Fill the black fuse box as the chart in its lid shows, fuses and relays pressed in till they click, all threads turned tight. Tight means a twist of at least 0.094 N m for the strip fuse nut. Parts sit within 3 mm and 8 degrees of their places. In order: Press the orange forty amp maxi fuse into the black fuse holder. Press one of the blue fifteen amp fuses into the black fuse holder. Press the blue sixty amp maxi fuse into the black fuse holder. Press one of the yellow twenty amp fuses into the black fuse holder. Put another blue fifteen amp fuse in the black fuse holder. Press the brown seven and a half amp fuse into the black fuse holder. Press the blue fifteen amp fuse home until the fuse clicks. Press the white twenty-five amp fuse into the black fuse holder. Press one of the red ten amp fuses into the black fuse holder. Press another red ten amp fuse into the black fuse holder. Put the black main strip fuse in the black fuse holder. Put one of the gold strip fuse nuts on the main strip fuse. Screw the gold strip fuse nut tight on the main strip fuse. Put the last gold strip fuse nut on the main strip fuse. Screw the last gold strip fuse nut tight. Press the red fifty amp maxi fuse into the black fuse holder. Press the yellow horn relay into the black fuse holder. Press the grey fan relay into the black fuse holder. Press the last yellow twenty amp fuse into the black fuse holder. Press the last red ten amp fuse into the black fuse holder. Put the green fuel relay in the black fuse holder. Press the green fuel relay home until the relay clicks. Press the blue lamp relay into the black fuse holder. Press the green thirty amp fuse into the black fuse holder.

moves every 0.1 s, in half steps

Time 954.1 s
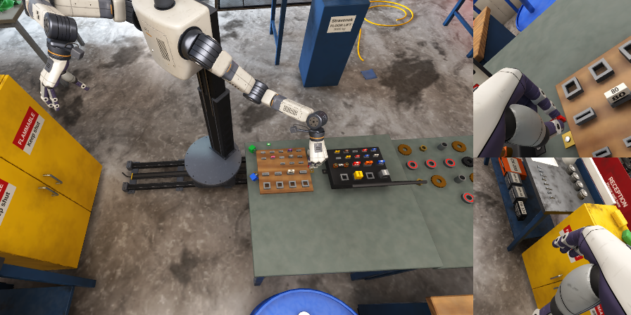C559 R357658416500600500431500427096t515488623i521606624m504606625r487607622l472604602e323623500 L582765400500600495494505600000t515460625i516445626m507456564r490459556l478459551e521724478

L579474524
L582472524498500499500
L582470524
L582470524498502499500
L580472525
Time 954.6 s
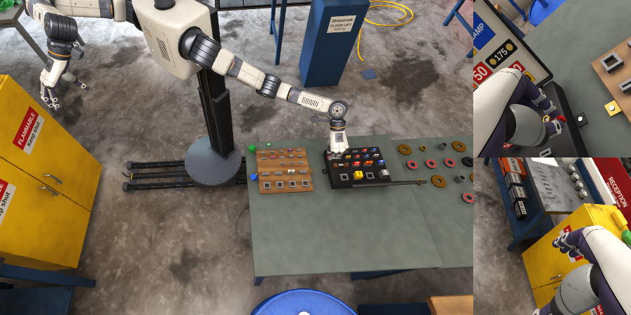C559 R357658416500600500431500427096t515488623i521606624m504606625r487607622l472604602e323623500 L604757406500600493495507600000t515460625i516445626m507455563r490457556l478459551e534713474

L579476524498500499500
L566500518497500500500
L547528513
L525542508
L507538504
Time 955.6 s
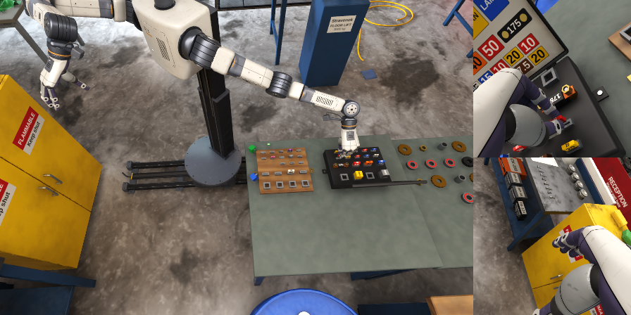C559 R357658416500600500431500427096t515488623i521606624m504606625r487607622l472604602e323623500 L617763410500600492495508600000t515460625i516445626m507455563r490457556l478459551e544701464

L500514500493502499500
L502516501494500501500
L500516503
hold
hold
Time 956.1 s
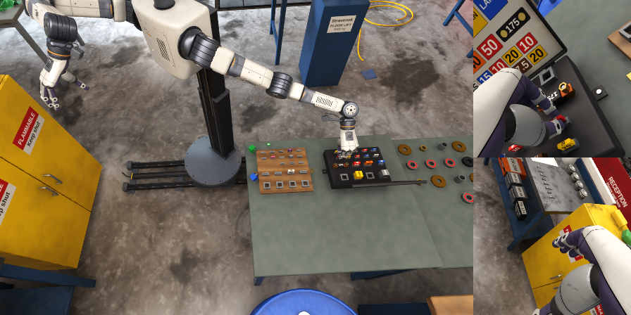C559 R357658417500600500431500427096t515488623i521606624m504606625r487607622l472604602e323623500 L617765411501599488496512599000t515460624i516445626m507455563r490457556l478459551e544700462

L502510501502500501500
hold
L499508502
hold
hold
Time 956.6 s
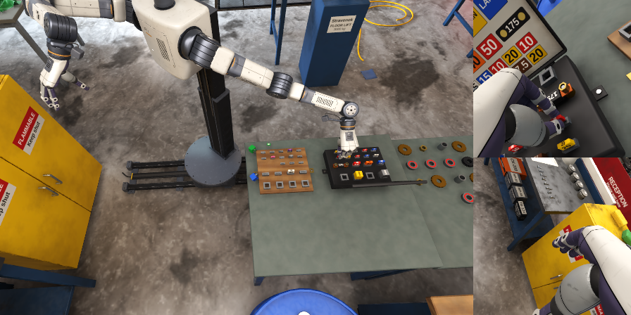C559 R357659417500600500431500427096t515488623i521606624m504606625r487607622l472604602e323623500 L617765411500599488496512599000t515460624i516445626m507455563r490457556l478459551e544700462

L506510502t503484494i503515494
L510512503t503482493i503518492
Lt502481493
hold
L497510503
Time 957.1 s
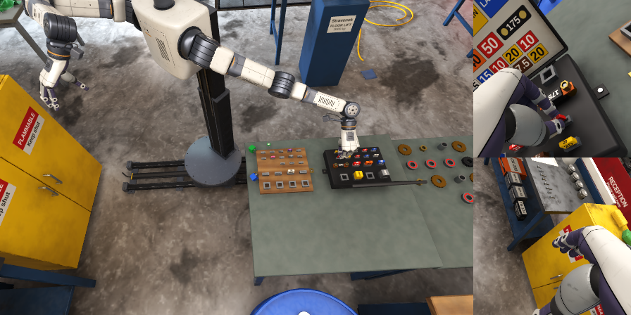C559 R357659416500600500431500427096t515488623i521606624m504606625r487607622l472604602e323623500 L618766411500599488496512599000t516460625i516445625m507455563r490457556l478459551e546697459

L492510504
L490510502
hold
hold
hold
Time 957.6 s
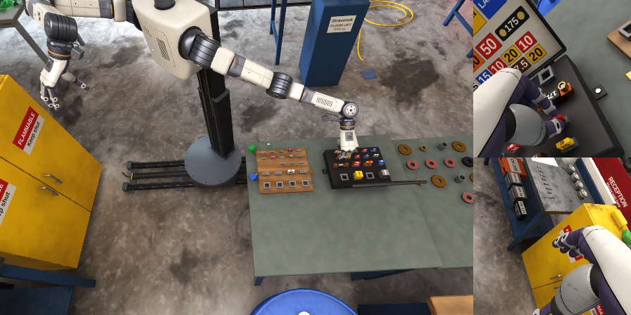C559 R357658416500600500431500427096t515488623i521606624m504606625r487607622l472604602e323623500 L617766411500599488496512599000t515459624i516445625m507455563r490457556l478459551e544701462

L500504500t503483494i503518493
L501498498500500500500t502488495i502513495
L501498498t501496499i501505499
Lt500501500i500499500
Lt500503500i500497500
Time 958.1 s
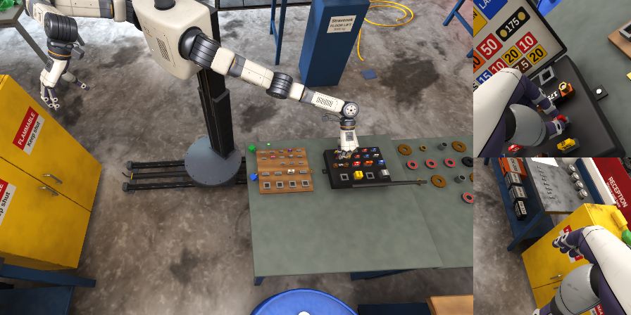C559 R357658416500600500431500427096t515488623i521606624m504606625r487607622l472604602e323623500 L617765410500599488496512599000t515461625i516444626m507455563r490457556l478459551e544701462

Lt499504499i499495499
Lt500508499i499492499m500502503r500502504l500500503
Li499495500m500501504r500501504l500501503
Lt500504500i500498500m500501508r500502507l501502506
L500498500m500500505
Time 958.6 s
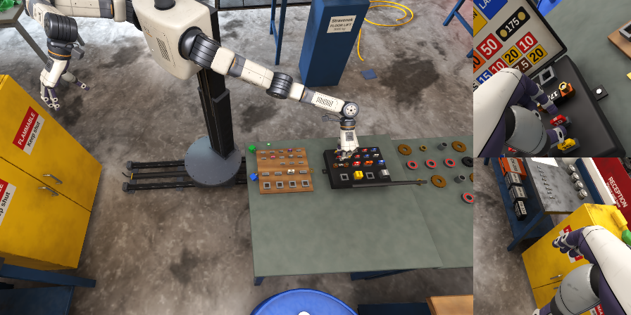C559 R357658416500600500431500427096t515488623i521606624m504606625r487607622l472604602e323623500 L617765410500599488496512599007t515469624i515437625m507457569r490459562l479460556e544701462

L500484500500496500500i500501500r500500504l500500503
L500472500502490501500m499500502r500500502l500500502
L500476500502472504500r500500502l500500502
L500488500503452505500t500496500i500504500m500500504r500501502e462550539
L497494500503440505500m500500503
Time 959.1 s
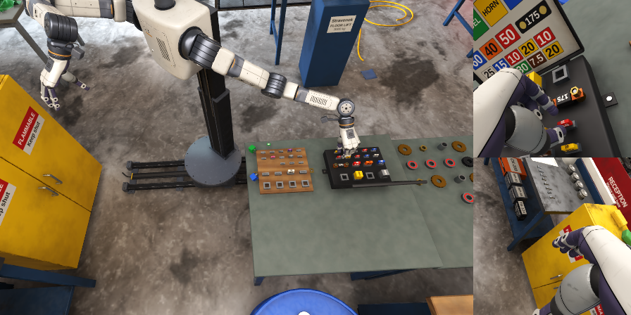C559 R357658416500600500431500427096t515488623i521606624m504606625r487607622l472604602e323623500 L617761411500600491471509595004t515467624i515439625m506457573r490460566l479461559e540707469

L498494499503436505500t500496500i500505500
L500496497505434507500t500496500i501504500
L500496497503434505500t500498499i500503499
L500496497505434504500t500493498i501507498m500500498r500499498l500500499e470530493
L501494498505432504500t500499500i500502500m500499500r500499500l501500500
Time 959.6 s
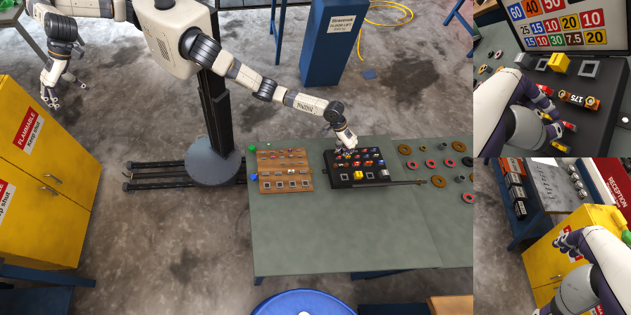C559 R357658416500600500431500427096t515488623i521606624m504606625r487607622l472604602e323623500 L617759410500600495421504562000t515461623i516446624m506457573r490460565l478461559e530717473

L501494498505432504500t501495499i501505499m500500499r500500499l500500499
L500496497506432502500t501491497i502509496m500500497r500500497l500500497
L500496497506434502500t500501500i500501500m500500501r500500501l500500501
L501496498506438502500t500501500m500500499r499500500l501500500
L500502500504452501500m500500499r500500499l500500499
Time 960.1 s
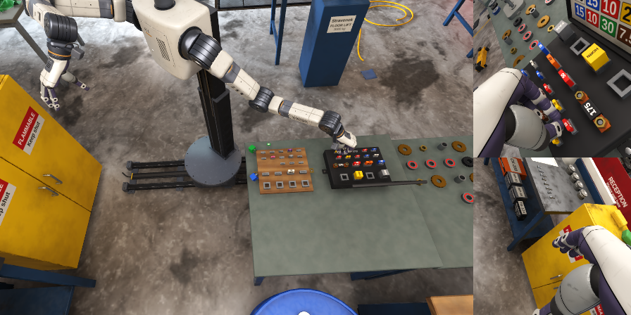C559 R357658416500600500431500427096t515488623i521606624m504606625r487607622l472604602e323623500 L617758410500600499400500508000t515461623i517447625m506456572r490460565l479461558e526721463

L500508500503468500500t500503501i500498501m500500502r500500501l500500501
L500508500503484500500t500501501i500497500m500500502
Lt500501501i500498500
Lm500500501
hold
L500502500
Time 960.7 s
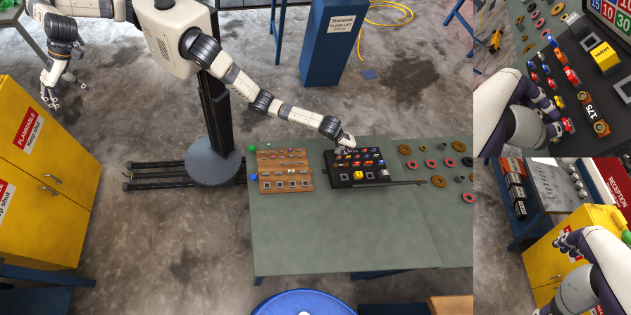C559 R357658416500600500431500427096t515488623i521606624m504606625r487607622l472604602e323623500 L617759410500600500400500497000t515462624i517445625m506457574r490460566l479461560e526722459

L500516500500500503500
L499530502
L499536502502500504500
L499534504502500504500
L495540506503498505500
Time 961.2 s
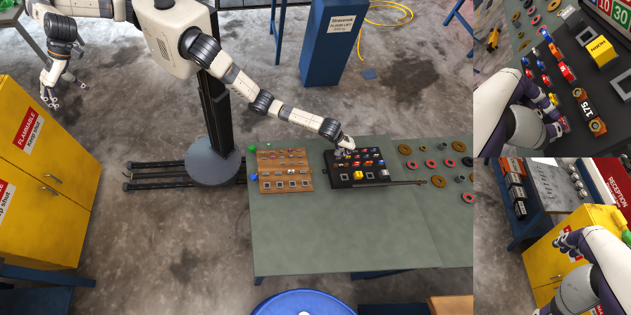C559 R357658417500600500431500427096t515488623i521606624m504606625r487607622l472604602e323623500 L617763410499600500400499497000t515462624i516444625m506457574r490460566l479461560e526721458

L494550508504498508500t500497499i500502499m500500499
L495546506t501492498i501507498m500500497r500500498l500500498
Lt501487495i502511496r500500497l501500497
Lt501487495i502512496m500500497
Lm500500497r500500497l501499497
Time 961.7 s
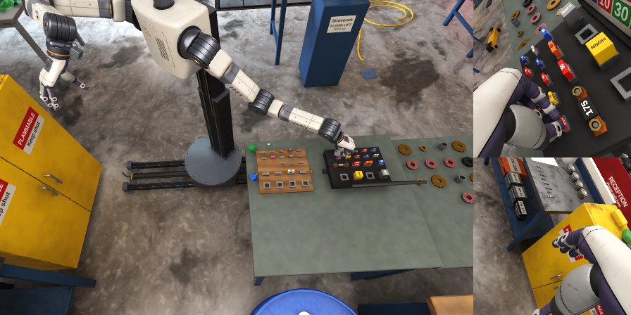C559 R356659417500600500431500427096t515488623i521606624m504606625r487607622l472604602e323623500 L617764410499600501400499497000t515461624i517445624m506456572r490460563l479461557e526721457

L492540506m500500497r500500497
L495524503502500504500m500500497l500500498
L497502500500500500500m500500497r500500497l500500498
L497480500
L498462499500500500500m500500497r500499497l500499498
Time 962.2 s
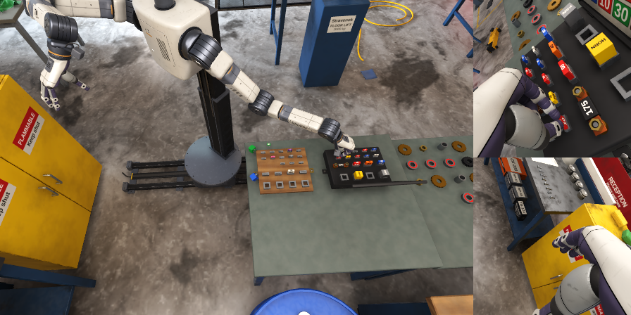C559 R358658416500600500431500427096t515488623i521606624m504606625r487607622l472604602e323623500 L617763410499600501400499497000t515457622i517447624m506456567r490460559l479460554e525722459

L498464499t500505502i499497501m500500502r500500507l500501506
Lm500500503
hold
Lm500500502
Lm500500502
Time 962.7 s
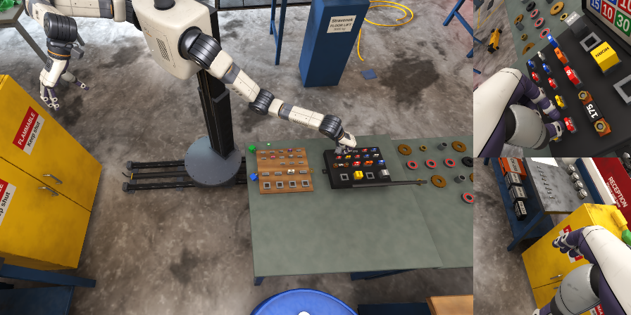C559 R357658416500600500431500427096t515488623i521606624m504606625r487607622l472604602e323623500 L617758410499600500400499497000t515462624i516444625m506456569r490460566l479461559e526721459

Lm500500502
L488498498499502502500t500504500i499496500m500500502
L466498490497506503500m500500502
L439498480496514505500m500500502
L411496470493520505500i500499500m500500502
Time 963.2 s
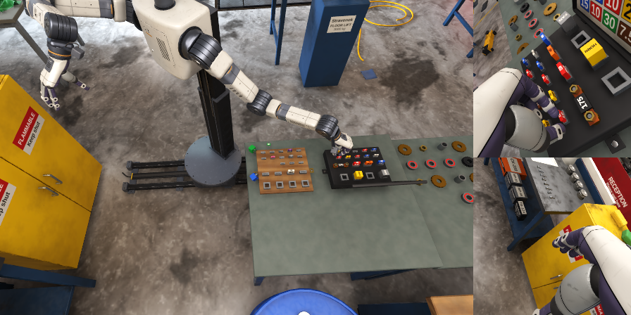C559 R357658416500600500431500427096t515488623i521606624m504606625r487607622l472604602e323623500 L610758408497600499400497502002t515466624i516441625m506456573r490460566l479461560e523724460

L392496464492524506500
L386496462492526509500
L383496462492526509500
L383496462491526508500
L383496462490526509500
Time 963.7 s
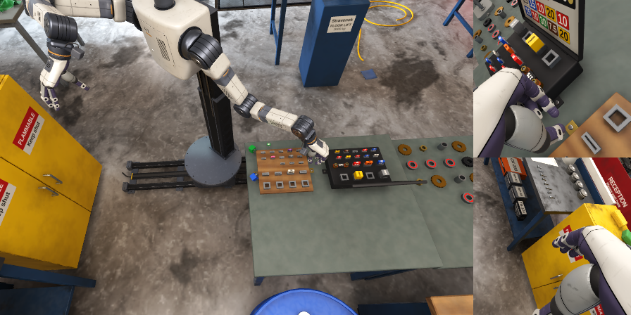C559 R357658416500600500431500427096t515488623i521606624m504606625r487607622l472604602e323623500 L580757397491599493404493525002t515466624i516441625m506456574r490460566l479461560e507733465

L381496461490528509500
L384496461491526508500
L384496461489526507500
L384496461488526508500
L383496462488526508500
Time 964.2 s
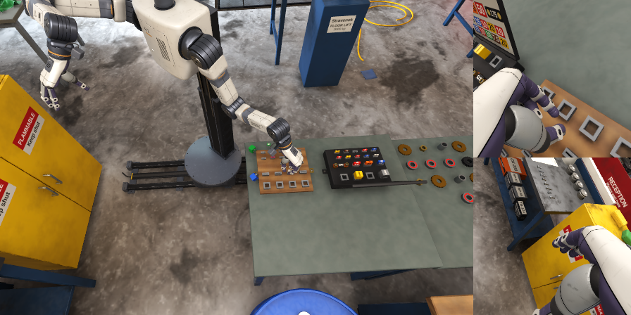C559 R357658416500600500431500427096t515488623i521606624m504606625r487607622l472604602e323623500 L548755386482597486413491549002t515466624i516441625m506456574r490460566l479461560e493738468

L383496462488526505500
L384496461488524505500
L384494461486524507500e476502522
L383494460485526506500e515494538
L386496462486526504500e535490539
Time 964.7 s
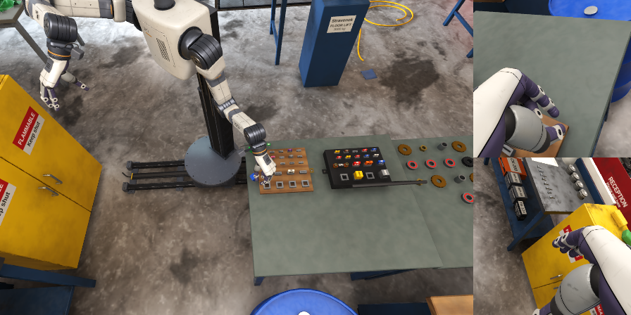C559 R357659416500600500431500427096t515488623i521606624m504606625r487607622l472604602e323623500 L517754375474594480427494569002t515466624i516441625m506456574r490460566l479461560e485739473

L390498466486524504500e524492525
L403496469488520505500e521494512
L424498476491516505500e526494506
L453498484493510502500e525494505
Le513496503
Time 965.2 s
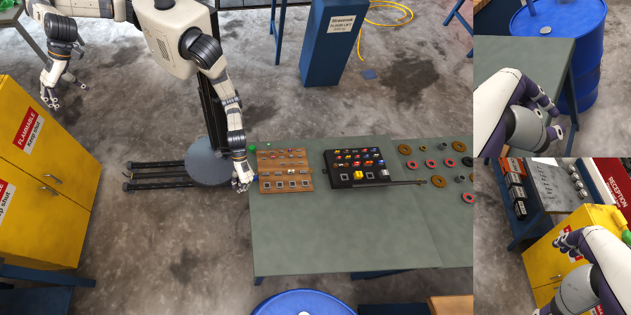C559 R357659416500600500431500427096t515488623i521606624m504606625r487607622l472604602e323623500 L494753367468592476440500580002t515466624i516441625m506456574r490460566l479461560e491738477

L500500500
hold
hold
B500499503
L499500502 B502497510
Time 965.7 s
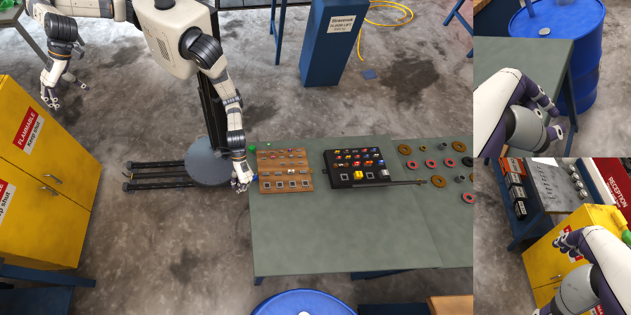C559 R357658416500600500432500427096t515488623i521606624m504606625r487607622l472604602e323623500 L494753367468591475440500580002t515466624i516441625m506456574r490460566l479461560e492737477

R500500503 B506494521
B509491533
B511488544
B513486553
B514483561
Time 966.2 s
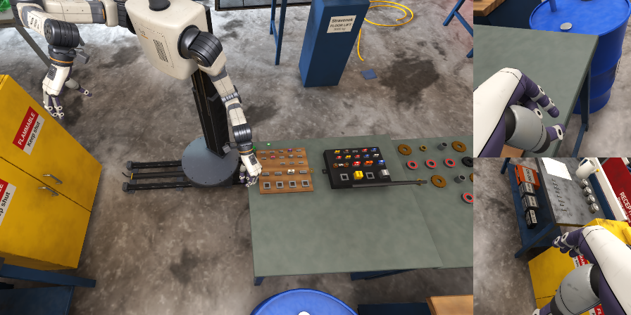C559 R364658406500600500442500419096t515488623i521606624m504606625r487607622l472604602e319623484 L506753375471591471430500571002t515466624i516441625m506456574r490460566l479461560e489737484

B515479568
B516477573
B516475577
B514473579
B512472579
